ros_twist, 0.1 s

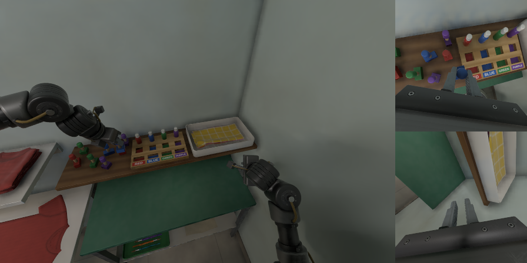R 534 -205 1084, 67 -4 -74, 74 -3 67, 18. L 583 341 1187, 44 -8 -89, -17 -98 1, 22. Base. Head 0 41. Camera 134 1 1645, 75 0 -66, 0 -100 0

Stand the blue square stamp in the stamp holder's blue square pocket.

right_twist: {linear: {x: 0.000, y: 0.000, z: 0.000}, angular: {x: 0.00, y: 0.00, z: 0.00}}
right_gripper: {position: 0.018}
left_twist: {linear: {x: 0.062, y: -0.083, z: 0.010}, angular: {x: 0.00, y: 0.00, z: 0.00}}
left_gripper: {position: 0.016}
cmd_vel: {linear: {x: 0.000, y: 0.000}, angular: {z: 0.00}}
head: {pan: 0.00, tilt: 0.00}
